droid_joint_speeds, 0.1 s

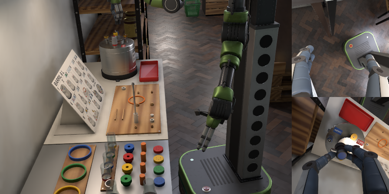R joints 33 17 100 -21 -86 -148, 496 -526 339, -2 6 -100, -36 93 6, 17, tips 0 -17 144, 12 18 146, -12 17 146. L joints 58 -5 64 15 -107 -8, 240 339 12, 21 -27 -94, -52 -84 12, 126, tips 0 75 145, 12 -74 147, -12 -74 147. Torso joints 817. Base. Camera 670 1498 868, -14 -87 -47, -98 19 -6

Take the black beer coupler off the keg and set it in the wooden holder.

[-0.41, -0.35, 0.44, -0.13, -0.20, 0.22, 0.98, 0.000, 0.030, -0.030, 0.000, -0.025, -0.020, 0.000, -0.025, -0.020, -0.01, 0.00, 0.00, 0.00, 0.00, 0.01, 0.00, 0.000, 0.000, 0.000, 0.000, 0.000, 0.000, 0.000, 0.000, 0.000, 0.000, 0.000, 0.000, 0.00]
